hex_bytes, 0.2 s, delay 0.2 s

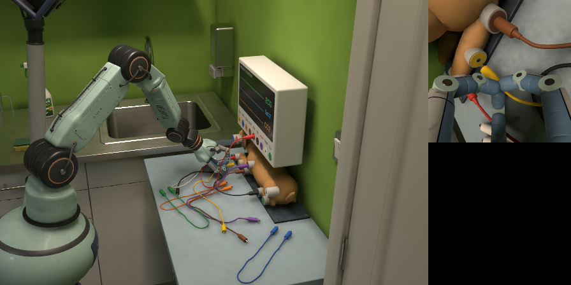R 39 861 1610, 69 70 18, -67 72 -18, 1, tips 0 -7 130, 9 3 133, -9 3 133. Camera 887, 0 43 90, 100 1 0

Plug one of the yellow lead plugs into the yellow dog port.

8157D880C77E81A800FFF8008147FD800800800800800800
